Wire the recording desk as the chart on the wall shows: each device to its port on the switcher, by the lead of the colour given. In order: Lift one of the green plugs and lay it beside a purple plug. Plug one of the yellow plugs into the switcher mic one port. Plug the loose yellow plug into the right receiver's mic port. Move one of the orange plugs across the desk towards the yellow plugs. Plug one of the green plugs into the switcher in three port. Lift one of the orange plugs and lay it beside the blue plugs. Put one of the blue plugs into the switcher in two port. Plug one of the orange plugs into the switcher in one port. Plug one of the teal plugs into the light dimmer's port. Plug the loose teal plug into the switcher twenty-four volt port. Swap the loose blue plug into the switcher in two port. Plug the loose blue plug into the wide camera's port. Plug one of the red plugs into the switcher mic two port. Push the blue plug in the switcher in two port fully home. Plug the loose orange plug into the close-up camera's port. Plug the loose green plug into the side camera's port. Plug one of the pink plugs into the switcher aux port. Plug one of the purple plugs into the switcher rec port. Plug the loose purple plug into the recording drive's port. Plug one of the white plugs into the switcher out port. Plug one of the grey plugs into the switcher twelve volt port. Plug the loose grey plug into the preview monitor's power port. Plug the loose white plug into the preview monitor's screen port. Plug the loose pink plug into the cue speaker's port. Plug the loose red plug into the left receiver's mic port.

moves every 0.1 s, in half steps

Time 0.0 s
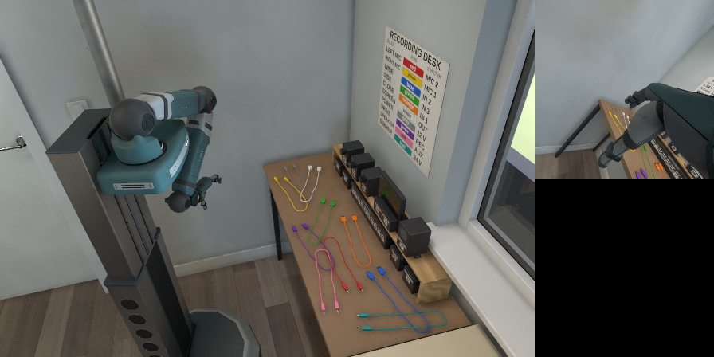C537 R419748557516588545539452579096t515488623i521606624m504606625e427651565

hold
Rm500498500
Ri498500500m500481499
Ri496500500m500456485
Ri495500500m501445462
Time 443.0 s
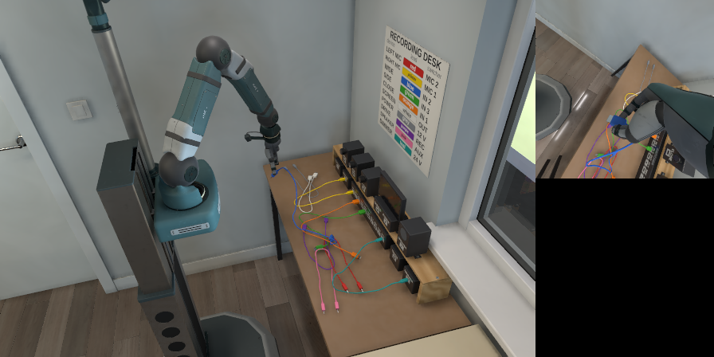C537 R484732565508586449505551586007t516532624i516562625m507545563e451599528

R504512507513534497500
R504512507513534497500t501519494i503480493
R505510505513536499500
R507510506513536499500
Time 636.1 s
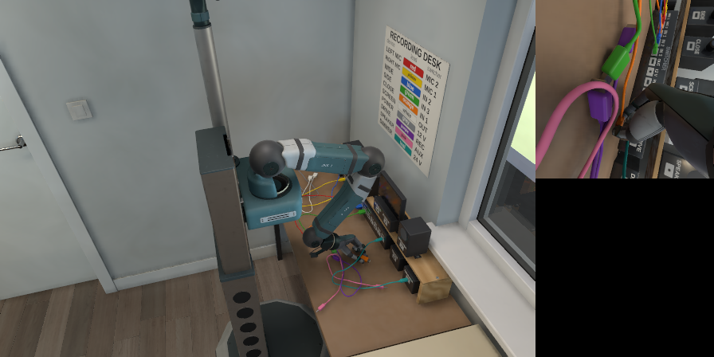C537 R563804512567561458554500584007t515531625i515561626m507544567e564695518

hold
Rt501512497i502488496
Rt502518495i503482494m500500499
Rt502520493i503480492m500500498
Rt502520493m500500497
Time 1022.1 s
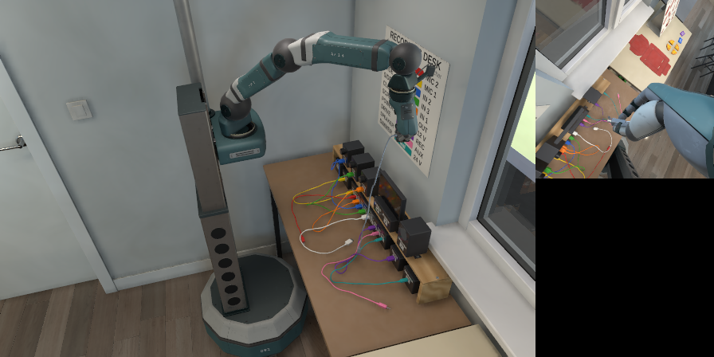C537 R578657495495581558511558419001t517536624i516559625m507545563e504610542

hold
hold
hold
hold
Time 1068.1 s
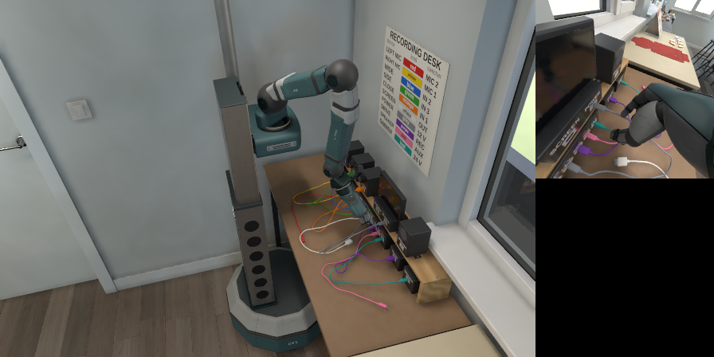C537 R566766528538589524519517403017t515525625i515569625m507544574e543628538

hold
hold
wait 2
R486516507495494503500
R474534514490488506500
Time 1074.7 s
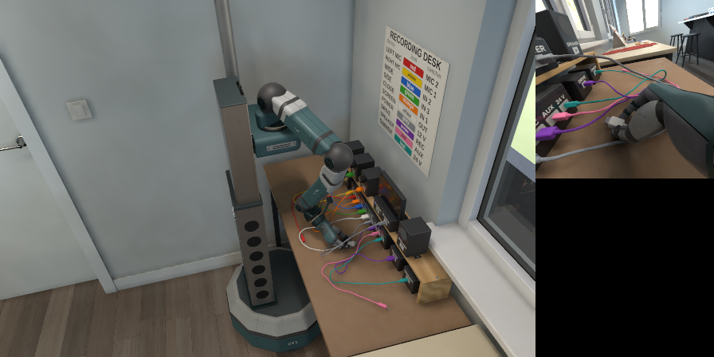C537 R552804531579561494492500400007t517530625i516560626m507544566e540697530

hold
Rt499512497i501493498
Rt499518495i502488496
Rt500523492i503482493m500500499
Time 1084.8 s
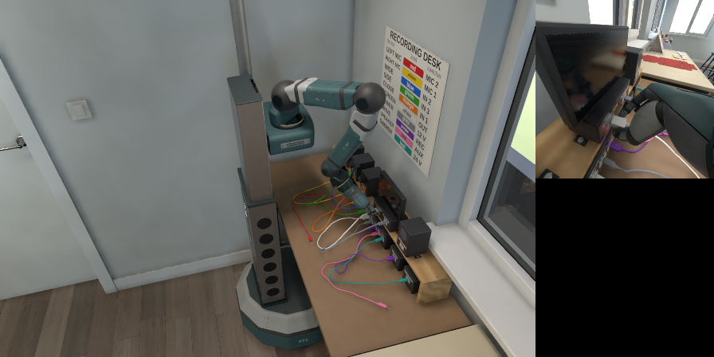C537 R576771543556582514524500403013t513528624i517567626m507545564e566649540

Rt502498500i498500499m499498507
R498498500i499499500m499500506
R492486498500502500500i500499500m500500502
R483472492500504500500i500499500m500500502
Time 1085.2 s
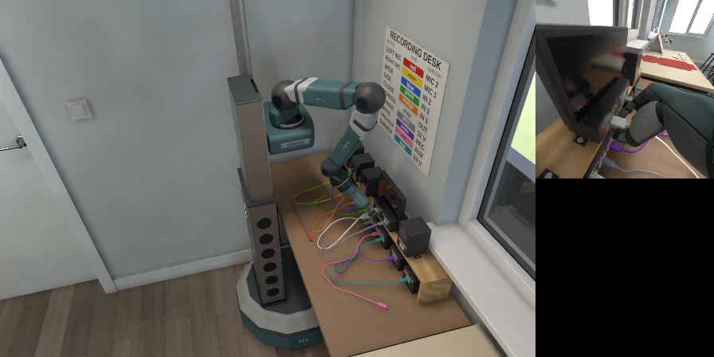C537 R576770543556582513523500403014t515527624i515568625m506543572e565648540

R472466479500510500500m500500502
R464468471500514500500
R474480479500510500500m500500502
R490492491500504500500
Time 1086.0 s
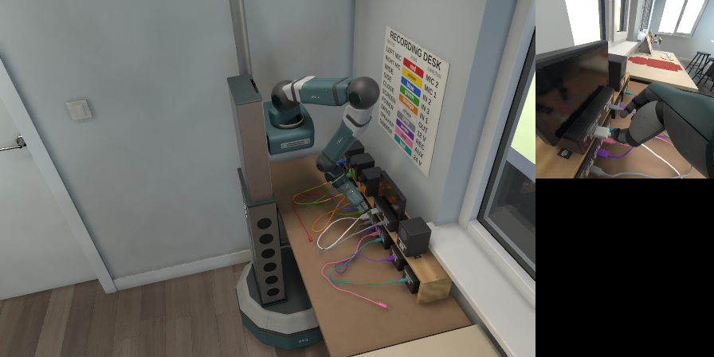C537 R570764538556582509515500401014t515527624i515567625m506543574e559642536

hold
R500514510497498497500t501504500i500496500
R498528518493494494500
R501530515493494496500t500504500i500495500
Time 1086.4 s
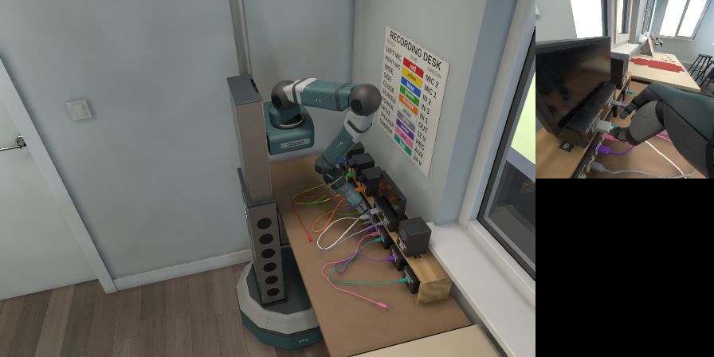C537 R570767540558581507518496402009t515530624i515564625m506543574e561648535

R504522507t500503500i500496500
R503518503t500501500i500498500
R502514500t501507499i501492498m500500498
R502508500500500500500t500502500i500497499m500501500
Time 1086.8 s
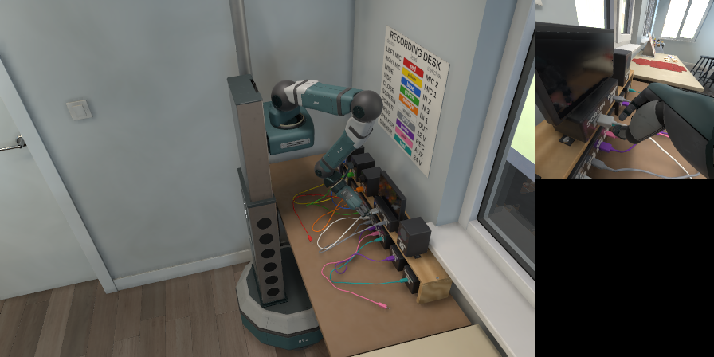C537 R570771540558581507519495402002t516534624i516558625m506543573e563654535

Rt500507498i501492498m500500498
R500500500t499498501i499504501m500500501
Rt500499501i500503501
Rt500504499i500498499m499500500
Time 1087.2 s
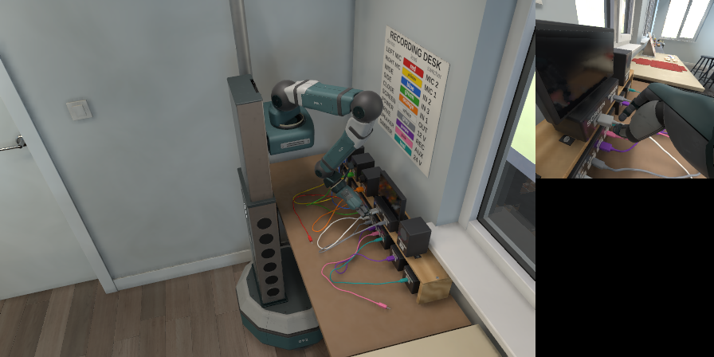C537 R570771540558581508519495402002t515534624i516559625m506543574e563654535

Rt500502500i500499500m500500501
Rt501508498i501493498m500500498
Rt501512496i502488496m500500497
Rt499500500i500501500m500500501
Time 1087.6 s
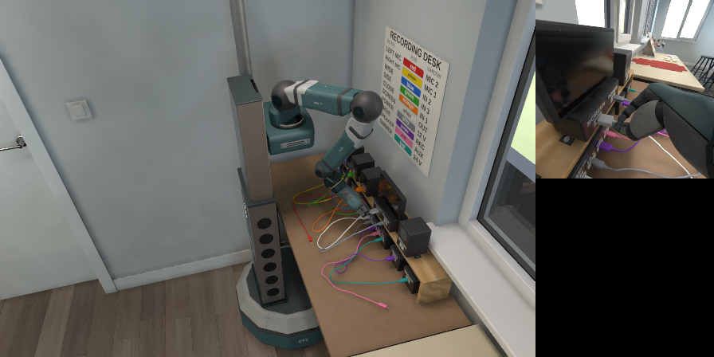C537 R570771540558581508519495402000t516539623i516555624m506543573e563654535

Rt500504499i500498499m500500499
Rt500509497i501493497m500500497
Rt501509497i501492498m500500497
Ri501493498m500500497
Rt500507498i501494498m500500497
Rt500506498i501496498m500500497
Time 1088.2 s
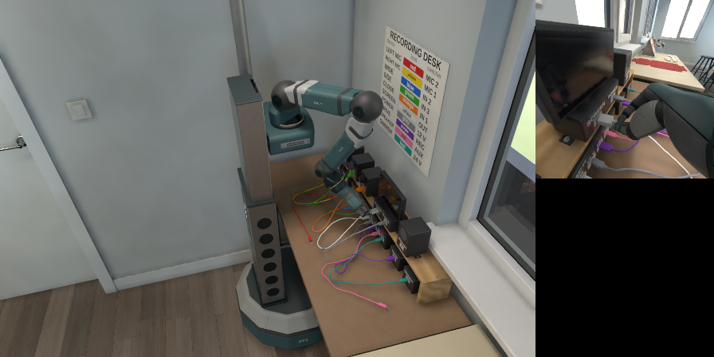C537 R570771540558581508519495402000t516540623i517554624m506544568e563654535

R502500500t500503500i500499500m500500497
R506500501500498500500t500501500i500500501
R508500502m500501499
R507502504500498500500m500500501
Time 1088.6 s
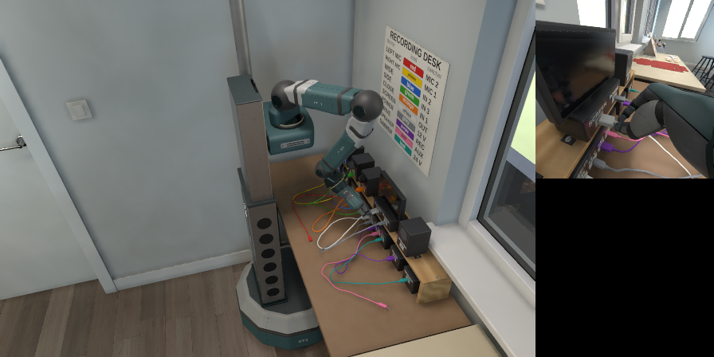C537 R571771541558581508520496402000t514540624i516555625m506544566e563654536

R507504504500498500500t501499500i500501500m500500503
R507504504500498500500m500500505
R507504504500498500500
R509502504500498500500m500500503
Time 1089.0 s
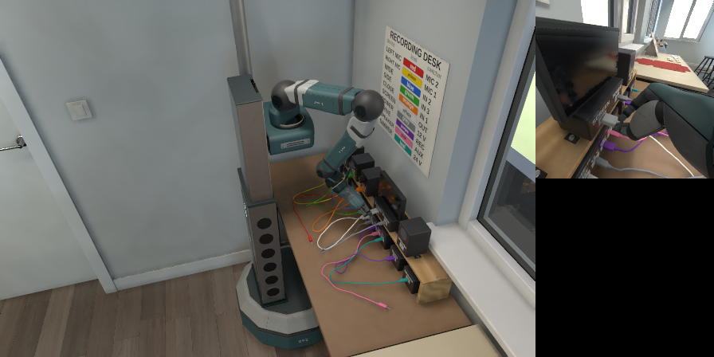C537 R572771542558581509521496402000t514539624i516557625m506544571e564654537

R510500502500498500500m500500502
R512500501500498500500t501500501
R512500501m500500501
R512500501498498500500
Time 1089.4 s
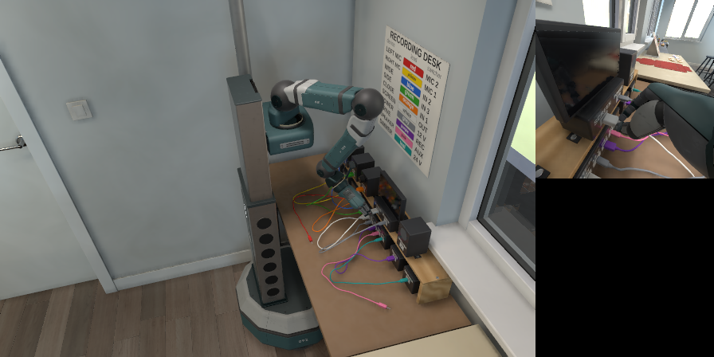C537 R573771542558581510522496403000t513540624i516558625m506544572e565653538

hold
hold
R511504498
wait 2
R506504499
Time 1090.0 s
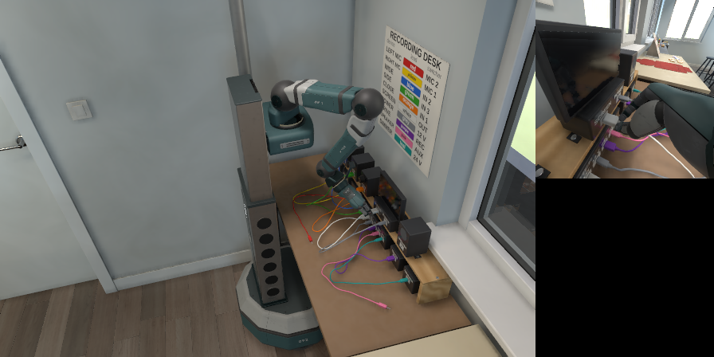C537 R573771542558581510523496403000t513540624i516558625m506544572e565653538

R502504499500502498500
R500506498
R497504497500502500500i500499500
Rt501498500i500501500m500500501
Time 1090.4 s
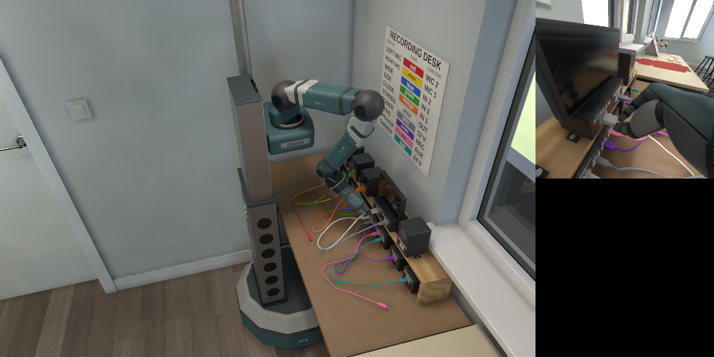C537 R572771542558581509521496402000t515539625i516557625m506544572e564654537

Rt501496500i500503500
R500502500t500495500i499504500m500500502
Rt500495500i499504500
Rt500496500
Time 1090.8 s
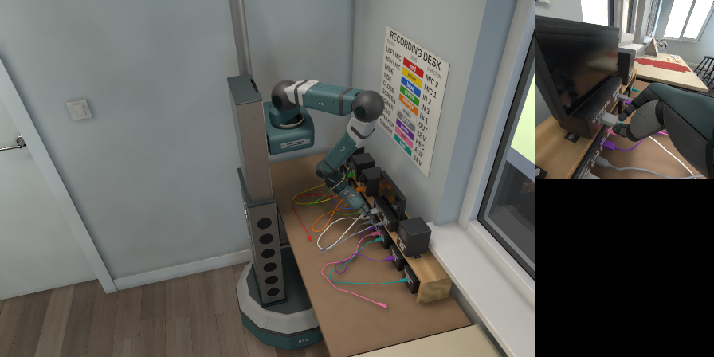C537 R572772542558581509521496402003t515534625i516560625m506544574e564654537

R500498500t500499500
R496488499
R493478496500502500500
R487468485500506500500
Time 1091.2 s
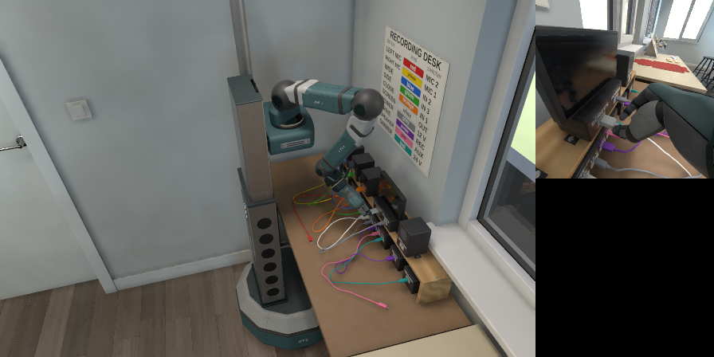C537 R571769541558581508520495402005t515533625i515561625m507544575e563652537

R484464473500510500500
R486476480500508500500
hold
hold
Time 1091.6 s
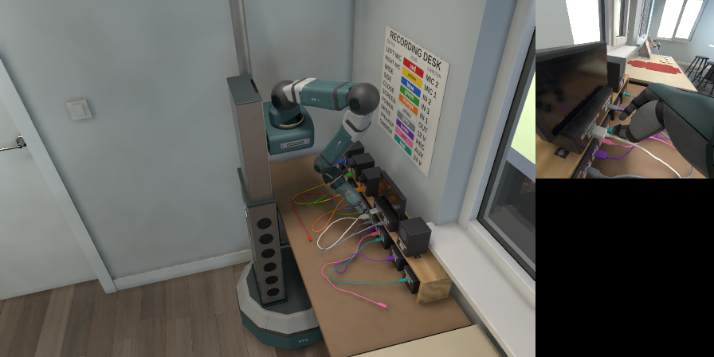C537 R569764538559581505516495401005t515533625i515561625m507544575e560646534

hold
hold
hold
hold
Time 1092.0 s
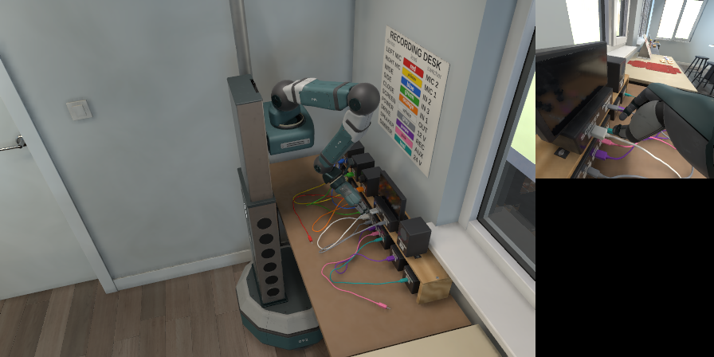C537 R569764538559581505516495401005t515533625i515561625m507544575e560647534

R484496480501510496500t500495500i500504500
R467492457501522494500
R457490438500530490500t500496500
R456494426501534488500
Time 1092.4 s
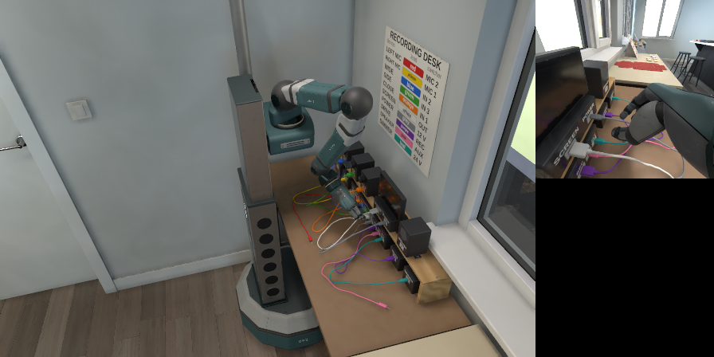C537 R562763528563577496499496400011t515528625i516564625m507544575e553646528

R466506412501532488500
R477516400499530487500
R483524397498526489500
R490530397498524489500
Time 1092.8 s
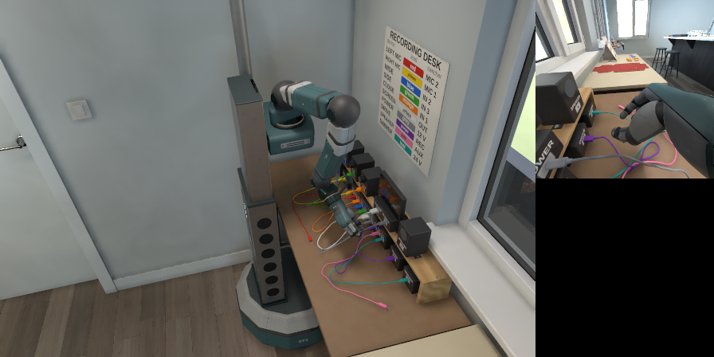C537 R559766507567572482478497403011t515528624i516565625m507544575e542648520

R493532400500520490500
R494532404500518492500
R494534414500516492500
R494538422498512493500
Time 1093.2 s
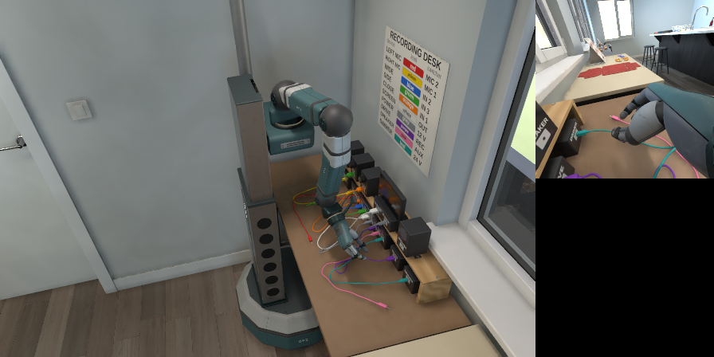C537 R559773490570567475467499406011t515528624i516565625m507544575e536653516

R493540433497510495500
R496540439499508496500
R496538448501508496500
R497538452500506498500
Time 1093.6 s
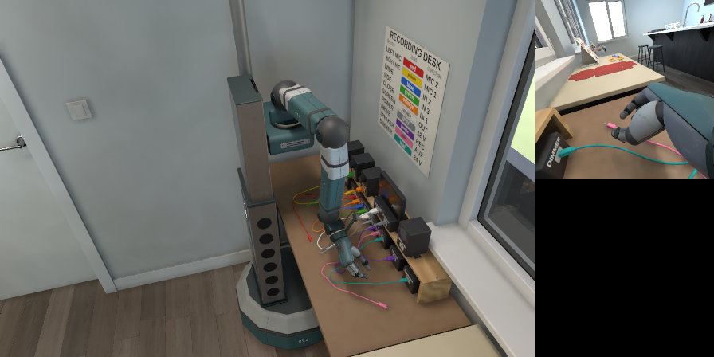C537 R558782475570564470461500408011t515528624i516565625m507544575e533662514

R496538456499506498500
R496538456499506498500
R496538456499506498500
R498538458499504498500
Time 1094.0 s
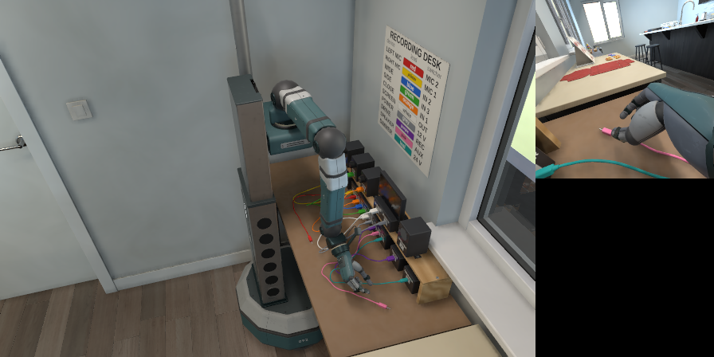C537 R558790466571562466457500410011t515528624i516565625m507544575e531671513

R498534465500504498500
R497526470500504498500
R496514483
hold
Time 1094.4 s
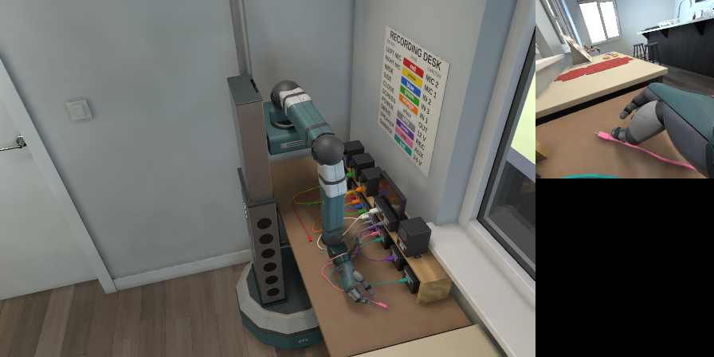C537 R558795461571561465456500410011t515528624i516565625m507544575e530677513

hold
R498500500
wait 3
R515510497500498500500t501504500i500499500m500500499
R532518493500494500500t501508499i501495499m500500498
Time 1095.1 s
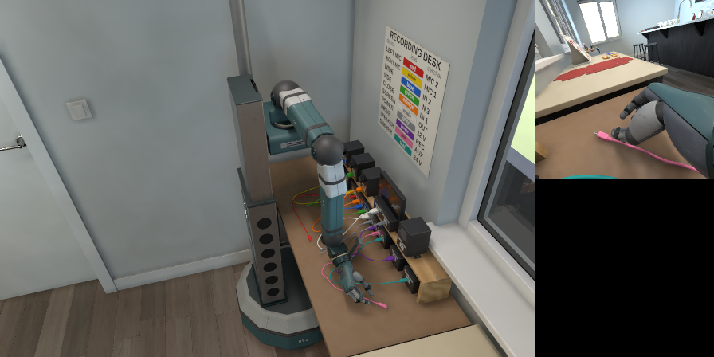C537 R559796460571562466456500410011t515529625i516565625m507544574e530678513

R539522491500494500500t500503500i500499500m499500500
R537522492500494500500t500498500m500500501
R528522494500494500500
R519522496
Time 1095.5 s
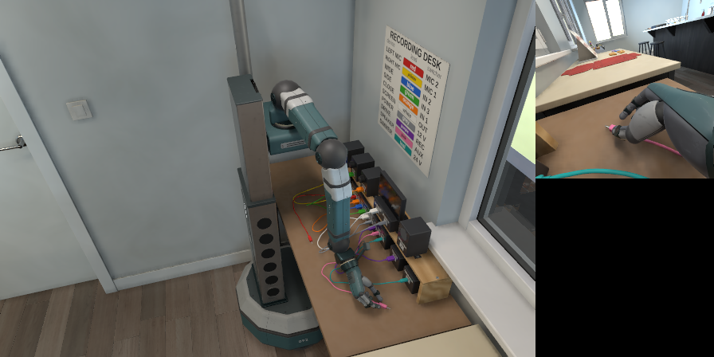C537 R567801459572562469460500408008t515531624i516563625m506544574e533684515

R511520498
R504518501
R500510500
Rt499500500
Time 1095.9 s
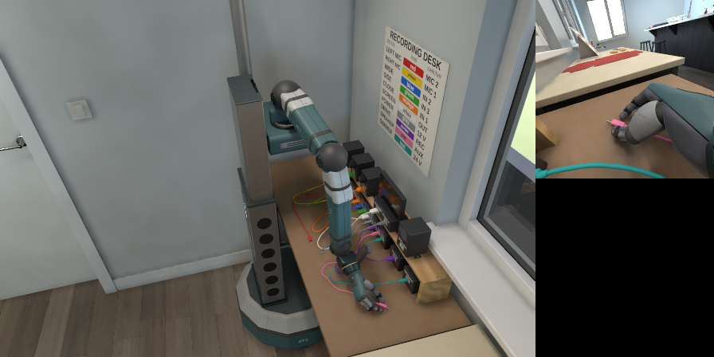C537 R568804459573561469461500408009t516530624i516563625m507544575e533687516

Rt499505500i500497500
hold
Ri500496500
Rt498505500i500496500
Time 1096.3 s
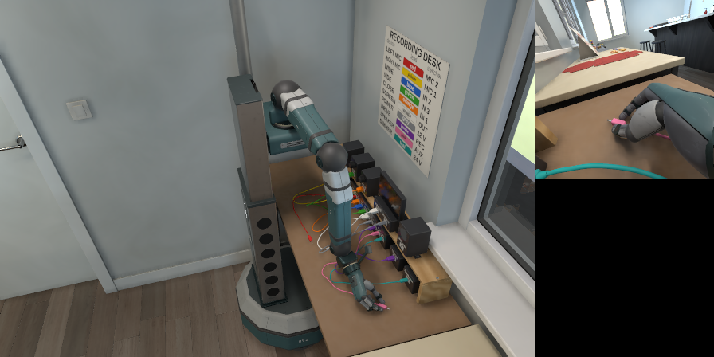C537 R568804458573561469461500408004t517533625i516561625m507544575e533687516

Rt498505500i500496500
Rt498505500i500495500
Rt499505498i501496498m500500499
Rt500511496i502489496m500500497
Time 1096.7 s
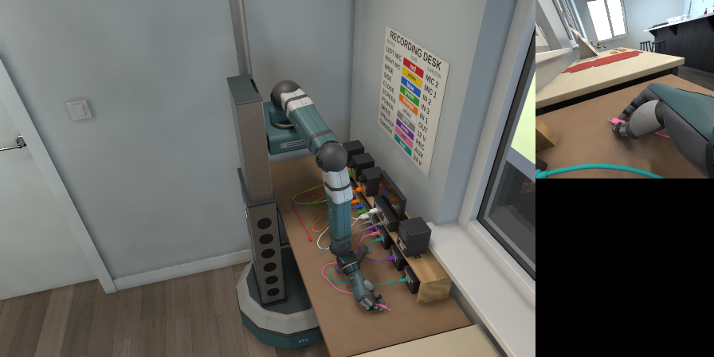C537 R568804458573561469461500408001t517535625i516559626m507544574e533687516

Rt501518493i503483493
Rt500518493m500500497
Rt500518493i503483493m500500497
Rm500500497
